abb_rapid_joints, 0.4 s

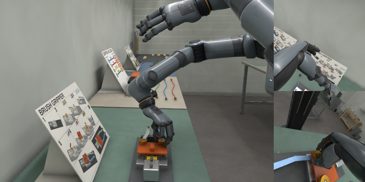R joints 69 50 -78 88 122 -76 -94, 505 -107 81, -1 0 -100, -72 69 0, 25, tips 16 25 124, 25 68 125, 6 65 125, -13 40 67. L joints 77 57 -34 119 -127 89 -54, 540 2 500, 49 -68 -55, -80 -60 4, 96, tips 17 13 122, 29 -106 123, 6 -107 125, -18 -107 121. Torso joints 684. Base. Camera 599 853 505, 0 -97 -23, -100 0 0
T_ROB_R: MoveAbsJ [69.3,49.9,-77.9,87.6,121.7,-76.0,-94.0], vmax, fine, tool0;
T_ROB_R: g_MoveTo 24.9;
T_ROB_R: Set_thumb [16.2,25.2,124.1];
T_ROB_R: Set_index [25.5,68.3,124.7];
T_ROB_R: Set_middle [5.6,65.0,125.0];
T_ROB_R: Set_ring [-13.1,39.8,66.6];
T_ROB_L: MoveAbsJ [76.8,57.3,-33.5,118.7,-126.8,88.6,-54.1], vmax, fine, tool0;
T_ROB_L: g_MoveTo 96.0;
T_ROB_L: Set_thumb [16.8,12.6,122.0];
T_ROB_L: Set_index [29.1,-106.0,123.5];
T_ROB_L: Set_middle [5.6,-106.9,124.6];
T_ROB_L: Set_ring [-18.0,-107.0,121.0];
Set_torso [684.2];
Set_base [0.0,0.0,0.0];

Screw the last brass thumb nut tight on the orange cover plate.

T_ROB_R: MoveAbsJ [67.8,61.3,-80.9,101.8,117.9,-52.3,-65.6], vmax, fine, tool0;
T_ROB_R: g_MoveTo 6.1;
T_ROB_R: Set_thumb [18.9,46.3,118.2];
T_ROB_R: Set_index [24.4,58.8,122.5];
T_ROB_R: Set_middle [5.6,56.4,121.0];
T_ROB_R: Set_ring [-13.1,39.9,63.6];
T_ROB_L: MoveAbsJ [76.9,57.3,-33.4,118.7,-126.7,88.7,-54.1], vmax, fine, tool0;
